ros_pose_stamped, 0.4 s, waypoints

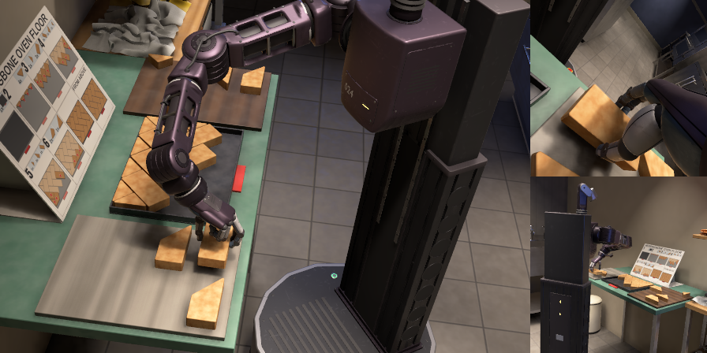R 452 62 861, 5 6 -100, -83 55 -1, 49, tips 13 8 105, 20 70 105, 6 70 105, -8 33 50, -18 33 46. Base. Camera 889 937 1876, -39 -65 -65, -89 45 8
pose: {position: {x: 0.4524, y: 0.0617, z: 0.8613}, orientation: {x: -0.474, y: 0.880, z: 0.017, w: 0.037}}
gripper: {position: 0.0493}
thumb: {thumb_x: 0.0130, thumb_y: 0.0078, thumb_z: 0.1048}
index: {index_x: 0.0197, index_y: 0.0698, index_z: 0.1055}
middle: {middle_x: 0.0056, middle_y: 0.0696, middle_z: 0.1053}
ring: {ring_x: -0.0082, ring_y: 0.0335, ring_z: 0.0504}
little: {little_x: -0.0176, little_y: 0.0328, little_z: 0.0455}
base: {forward: 0.0000, left: 0.0000, turn_left: 0.000}

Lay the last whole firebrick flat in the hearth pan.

pose: {position: {x: 0.4455, y: 0.0016, z: 0.8807}, orientation: {x: -0.337, y: 0.941, z: 0.001, w: 0.016}}
gripper: {position: 0.0348}
thumb: {thumb_x: 0.0143, thumb_y: 0.0295, thumb_z: 0.1018}
index: {index_x: 0.0188, index_y: 0.0595, index_z: 0.1044}
middle: {middle_x: 0.0053, middle_y: 0.0573, middle_z: 0.1024}
ring: {ring_x: -0.0082, ring_y: 0.0339, ring_z: 0.0484}
little: {little_x: -0.0174, little_y: 0.0328, little_z: 0.0444}
base: {forward: 0.0000, left: -0.0001, turn_left: 0.000}
